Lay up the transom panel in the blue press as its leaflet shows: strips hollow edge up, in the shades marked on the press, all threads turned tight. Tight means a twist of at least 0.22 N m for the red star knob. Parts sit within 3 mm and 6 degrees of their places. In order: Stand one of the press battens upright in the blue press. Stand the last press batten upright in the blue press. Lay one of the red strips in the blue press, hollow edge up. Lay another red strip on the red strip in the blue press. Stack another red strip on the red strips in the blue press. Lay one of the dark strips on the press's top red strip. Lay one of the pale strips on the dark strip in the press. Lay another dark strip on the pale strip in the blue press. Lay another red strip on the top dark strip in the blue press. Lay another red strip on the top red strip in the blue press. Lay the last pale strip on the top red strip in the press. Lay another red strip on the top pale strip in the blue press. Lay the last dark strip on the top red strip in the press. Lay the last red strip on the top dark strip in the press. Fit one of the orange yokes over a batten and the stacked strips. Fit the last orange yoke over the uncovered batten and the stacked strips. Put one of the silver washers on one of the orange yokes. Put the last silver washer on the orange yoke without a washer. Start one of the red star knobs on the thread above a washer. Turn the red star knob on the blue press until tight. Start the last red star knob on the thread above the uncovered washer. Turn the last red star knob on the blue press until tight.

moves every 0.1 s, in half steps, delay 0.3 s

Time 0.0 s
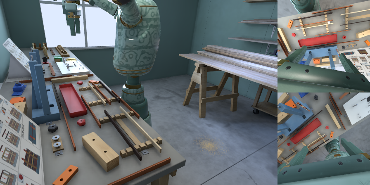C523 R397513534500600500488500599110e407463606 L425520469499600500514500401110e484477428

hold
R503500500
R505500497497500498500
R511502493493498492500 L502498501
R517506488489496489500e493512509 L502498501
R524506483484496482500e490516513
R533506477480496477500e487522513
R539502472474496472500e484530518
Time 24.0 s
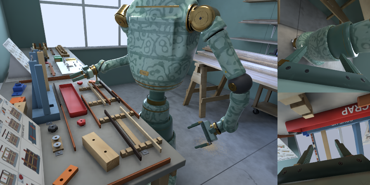C523 R400591507416526452550499413071e503560571 L586660457425562524477443579110e611558422

hold
R500500500
hold
B501500501
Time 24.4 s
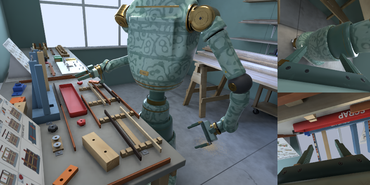C523 R405590510416526452550499413071e511556572 L586660457425562524477443579110e611558422

B505504509
B512510525
B521517542
B528523555
B532526563
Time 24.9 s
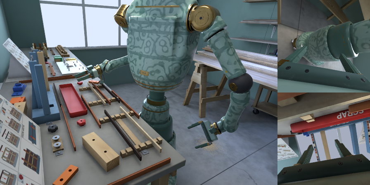C523 R405591506417526450551499414071e510556571 L587660456425562522476443579110e612558422

B533528567
B532527565
B528523556
B523517544
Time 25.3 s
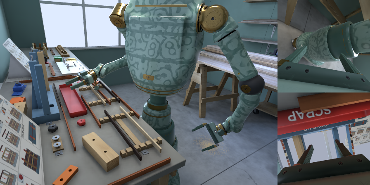C523 R406591468427526437565499424071e500556552 L593660450422562509463443574110e623558420

B514511527
hold
hold
hold
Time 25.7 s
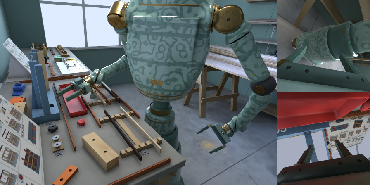C523 R412591435437526427575499434071e492556530 L601660445422562498453443567110e635558421

hold
hold
hold
hold
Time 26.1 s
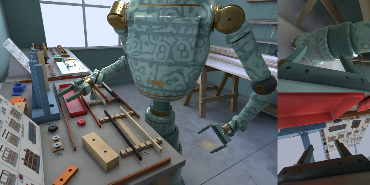C523 R413591434437526426576499435071e492556528 L601660445422562497452443567110e637558421

hold
hold
R493496505500502497500
R485490513498506493500
R465480531492516484500
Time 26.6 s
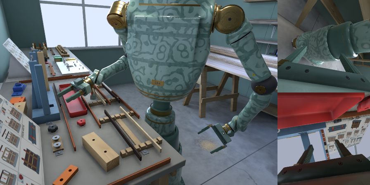C523 R413591434437526426576499435071e492556528 L601660445422562497452443567110e637558421

R445468548489526476500
R430460560486532469500
R424456565486534466500
R423454566486534466500e457484522
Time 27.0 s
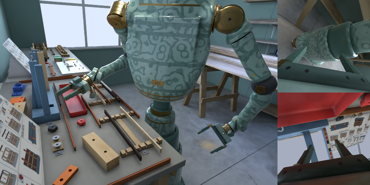C523 R409589437435528429572493431071e490555530 L601660445422562497452443567110e637558421

R424454568487536465500
R424456568486536463500
R423456566484536465500
R421460555487536467500
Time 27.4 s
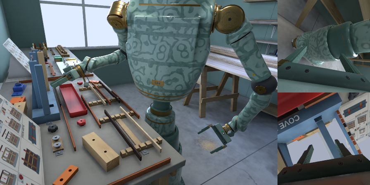C523 R394580450428538442550470419071e482551535 L601660445422562497452443567110e637558421

R420466537492538468500e416498487
R417476506498538470500e392514459
R412488479503538470500
R411496461507538472500
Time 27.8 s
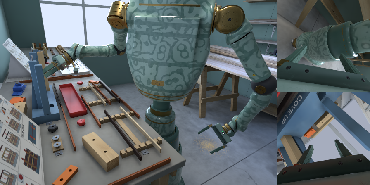C523 R378571463427553456518453414071e468545539 L601660445422562497452443567110e637558421

R413500452508538473500
R424516445502538471500
R436534442495536468500e406486406
R449556442486534466500e433494410
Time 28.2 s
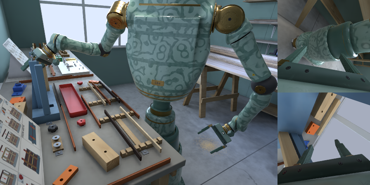C523 R360568460431568476484453413071e443547528 L601660445422562497452443567110e636558421

R457570438480532467500e451498411
R462580435476532466500e462502406
R463580433475532467500e469502400
R467576436476528469500e475498396
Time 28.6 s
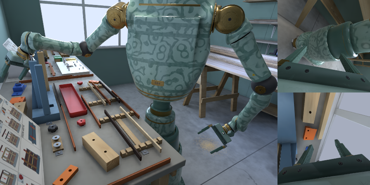C523 R345575449444582491452459423071e422544508 L601660445422562497452443567110e637558421

R472566442478524473500
R482546458485516483500
R491524475492510491500
R499510489
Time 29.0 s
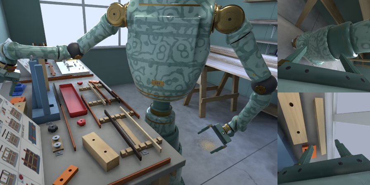C523 R337591436463592487426463444071e415544487 L601660445422562497452443567110e637558421

R501504496
hold
hold
hold
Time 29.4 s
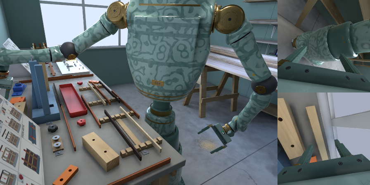C523 R334597430471594484418467454071e412542476 L601660445422562497452443567110e637558421

R500504500500500500476
R500510500
R501522498
R503532500
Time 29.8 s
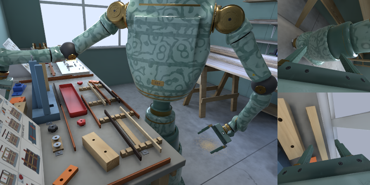C523 R334597430471594484418466453070e413542476 L601660445422562497452443567110e637558421

R503536500
R500536500
R500534500
R500530500
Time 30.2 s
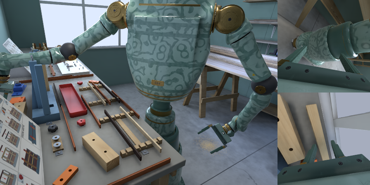C523 R334603430471594484418466453047e413542475 L601660445422562497452443567110e637558421

R500522500
R502514501
hold
R500500500
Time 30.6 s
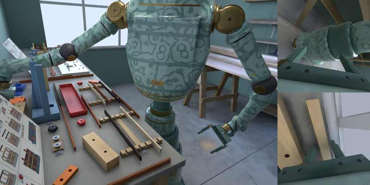C523 R334610430471594484418466453047e413543472 L601660445422562497452443567110e637558421

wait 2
R500500500500500500460
R500500500500500500460
R500498500500500500460
R503504502500500500490
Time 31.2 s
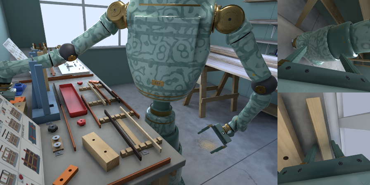C523 R334611430471594484418466453047e414543471 L601660445422562497452443567110e637558421

R500508500500500500490
R500508500500500500490
R500508500500500500490
hold
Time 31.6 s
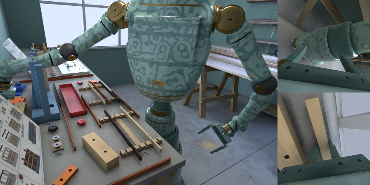C523 R335610430470594483418466454032e414543471 L601660445422562497452443567110e637558421

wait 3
R500504500
R500494500
R499474502
R500454503500500500490
R502432504502498504490
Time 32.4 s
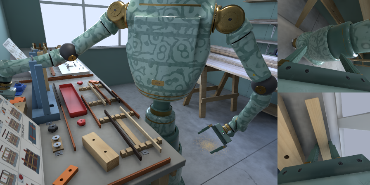C523 R334610430470594483418466454032e414543471 L601660445422562497452443567110e637558421

R504422508503494510490
R506414518507488523490
R513408525513482535500e516508586
R520400533517476546500e520504594
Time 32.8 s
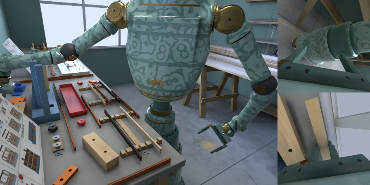C523 R335601430469594484419465453029e413543476 L601660445422562497452443567110e637558421

R523396536519474550500e524498593
R524394534519474553500e526494587
R524394534519474553500e528492581
R526400535521474552500e533494574
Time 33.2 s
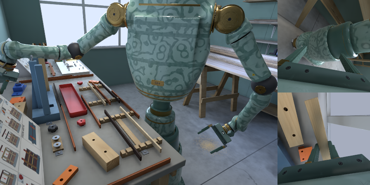C523 R337583435450585486435452441029e416544493 L601660445422562497452443567110e637558421

R532408540521474552500
R543434552520476549500
R555460566523478546500
R565480576522480543500
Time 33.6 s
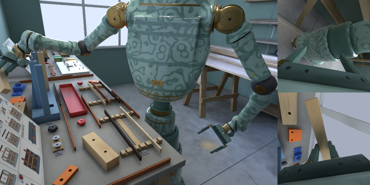C523 R343562442424563484468443424029e422543511 L601660445422562497452443567110e637558421

R571490581524480541500
R574496581523480538500
R576498578523480538500
R578506553522482537500
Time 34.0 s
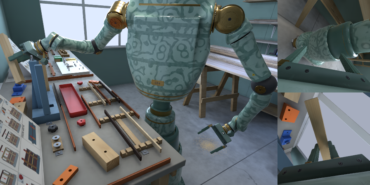C523 R354552455411539477500450413029e439543529 L601660445422562497452443567110e637558421

R579516519521482532500
R578528475519482525500
R578536442517482521500
R578540426514484518500
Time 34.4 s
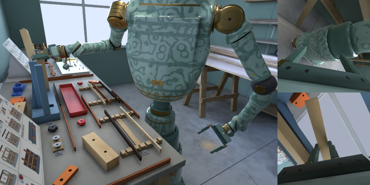C523 R369552470406518469524468408029e466540543 L601660445422562497452443567110e637558421

R576540422515484517500
R572542424515484517500
R565542427513484515500
R541536441510488510500
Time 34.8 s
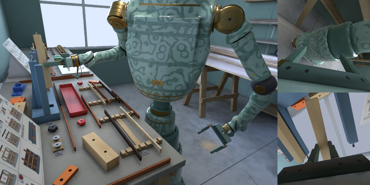C523 R386559460409507460539484409029e483548537 L601660445422562497452443567110e637558421

R515532455506492505500
R489528471
R478524480
R481514488
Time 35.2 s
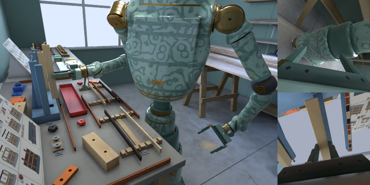C523 R398567446412501452548497412029e492556528 L601660445422562497452443567110e637558421

R491506493
hold
R500500500
hold
